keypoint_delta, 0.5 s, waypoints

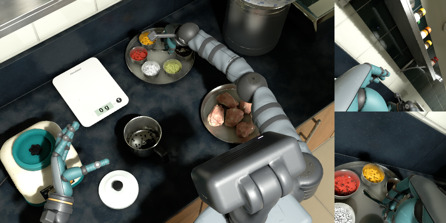R 19 1249 943, -11 99 -5, -16 3 99, 5, tips 15 38 124, 24 58 125, 6 58 125, -10 40 65, -21 39 58. L -180 1022 486, 75 -14 64, 65 23 -72, 96, tips 15 12 123, 21 -106 124, 4 -106 125, -13 -107 122, -28 -104 102. Camera 2132, 1 87 49, 100 -1 0

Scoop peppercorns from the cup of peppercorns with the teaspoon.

R500500500499500504501500496t500502500i500498499m500498499r500501498l500501498 L500500500500500500500500500
